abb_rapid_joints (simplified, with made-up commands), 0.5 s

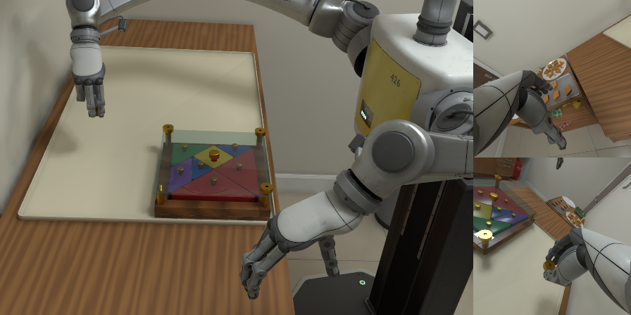R joints 94 57 -110 59 -21 66 92, 720 -235 144, 0 1 -100, 7 100 1, 19, tips 16 33 134, 26 68 136, 7 68 135, -11 46 60. L joints 50 121 -44 141 84 -49 53, 472 423 234, 0 0 -100, -100 0 0, 104, tips 9 10 133, 25 -112 135, 6 -113 135, -11 -113 131. Torso joints 628. Base. Camera 714 936 810, -23 -79 -57, -97 24 6
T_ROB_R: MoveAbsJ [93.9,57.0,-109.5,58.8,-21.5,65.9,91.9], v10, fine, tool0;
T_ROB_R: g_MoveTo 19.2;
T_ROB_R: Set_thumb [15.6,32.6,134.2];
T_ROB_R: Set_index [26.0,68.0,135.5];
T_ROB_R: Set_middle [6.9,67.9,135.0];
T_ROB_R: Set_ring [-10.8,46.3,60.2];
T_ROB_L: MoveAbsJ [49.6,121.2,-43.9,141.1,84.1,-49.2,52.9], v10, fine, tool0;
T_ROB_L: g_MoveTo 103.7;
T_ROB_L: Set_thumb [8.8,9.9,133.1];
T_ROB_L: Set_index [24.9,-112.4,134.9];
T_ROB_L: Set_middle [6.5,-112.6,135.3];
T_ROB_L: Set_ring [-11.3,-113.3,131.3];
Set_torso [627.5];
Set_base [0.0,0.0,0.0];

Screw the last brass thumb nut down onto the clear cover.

T_ROB_R: MoveAbsJ [94.8,50.2,-107.4,57.7,-23.2,76.0,81.2], v150, fine, tool0;
T_ROB_R: g_MoveTo 4.3;
T_ROB_R: Set_thumb [14.5,43.8,130.8];
T_ROB_R: Set_index [24.9,61.7,133.7];
T_ROB_R: Set_middle [6.9,64.5,133.4];
T_ROB_R: Set_ring [-10.7,45.6,60.8];
T_ROB_L: MoveAbsJ [49.6,121.3,-44.0,141.1,84.2,-49.2,52.9], v10, fine, tool0;
